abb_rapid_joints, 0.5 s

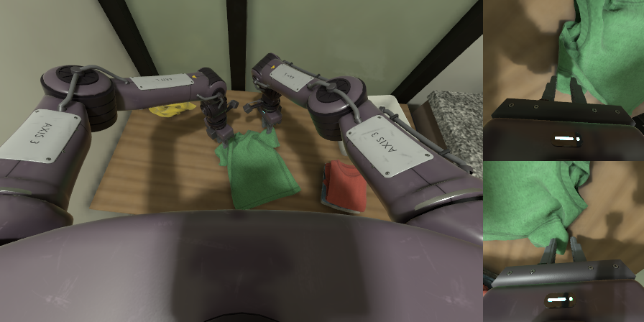R joints 75 -6 -122 22 -67 22 11, 598 -105 47, -7 -3 -100, 90 42 -7, 28. L joints 78 14 -111 64 -63 3 95, 525 77 49, -5 -4 -100, -73 -69 7, 26. Torso joints 812. Base. Head 0 64. Camera 120 1 721, 43 0 -90, 0 -100 0
T_ROB_R: MoveAbsJ [74.5,-6.1,-122.2,21.7,-66.9,21.8,10.6], vmax, fine, tool0;
T_ROB_R: g_MoveTo 27.7;
T_ROB_L: MoveAbsJ [77.7,13.5,-110.9,63.5,-63.0,3.0,95.5], vmax, fine, tool0;
T_ROB_L: g_MoveTo 26.4;
Set_torso [811.9];
Set_base [0.0,0.0,0.0];
Set_head [0.1,64.0];

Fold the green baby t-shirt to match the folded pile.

T_ROB_R: MoveAbsJ [70.0,-11.7,-140.8,13.7,-57.4,37.0,20.3], vmax, fine, tool0;
T_ROB_L: MoveAbsJ [74.5,11.4,-112.3,58.5,-60.1,3.2,93.3], vmax, fine, tool0;
Set_base [0.0,-0.1,0.0];
